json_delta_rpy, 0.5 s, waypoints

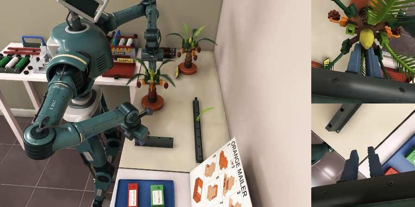R 317 -304 1011, 14 20 -97, 82 -57 0, 19. L 339 129 1083, 1 8 -100, -100 -2 -1, 10. Base. Camera 429 -978 1823, -5 75 -66, 100 7 0

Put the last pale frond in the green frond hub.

{"right": {"position": {"x": 3.0, "y": 3.5, "z": 5.6}}, "left": {"position": {"x": -0.1, "y": 0.1, "z": 7.9}, "rotation": {"roll": 0.0, "pitch": 0.2, "yaw": -0.2}, "grip": 0.23}, "base": {"forward": 0.0, "left": -0.1, "turn_left": 0.0}}
